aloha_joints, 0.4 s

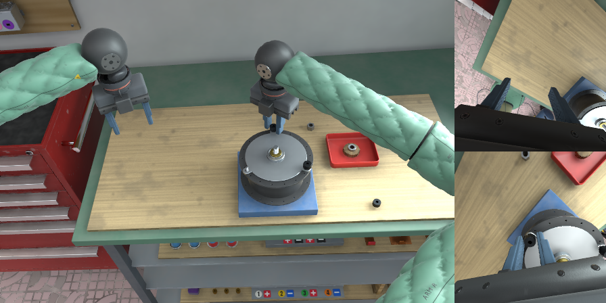R joints 113 56 -97 102 105 -99 89, 757 -344 155, 0 0 -100, -69 -73 0, 24. L joints 120 26 -97 94 -63 95 -99, 740 -3 249, 0 0 -100, 23 -97 0, 70. Torso joints 468. Camera 57 -214 930, 64 0 -77, -10 -99 -8
[2.092, 0.453, -1.685, 1.639, -1.104, 1.650, -1.730, 0.64, 1.971, 0.977, -1.694, 1.774, 1.826, -1.724, 1.558, 0.22, 0.468]

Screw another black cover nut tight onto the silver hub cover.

[2.092, 0.453, -1.684, 1.638, -1.103, 1.650, -1.730, 0.64, 1.928, 0.979, -1.637, 1.772, 1.809, -1.754, 0.680, 0.22, 0.467]
